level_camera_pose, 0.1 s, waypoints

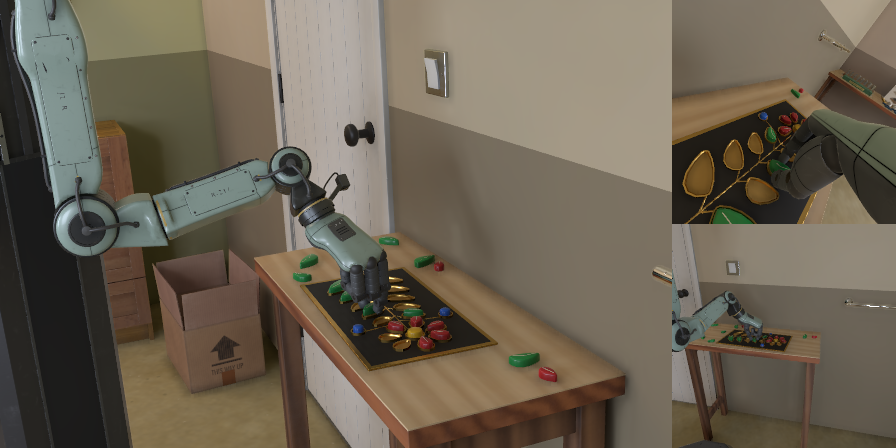R 21 547 1345, 13 99 12, 63 1 -77, 4, tips 20 40 149, 21 73 150, 9 53 81, -14 50 72. Base. Camera 575, -2 29 96, 100 7 0
R505637586513599512563501423004t500500500i500500500m500500500r500500500 B500500500

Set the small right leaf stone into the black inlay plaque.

R505637586513599511564501423000t501505499i501496499r501500499 B501500500
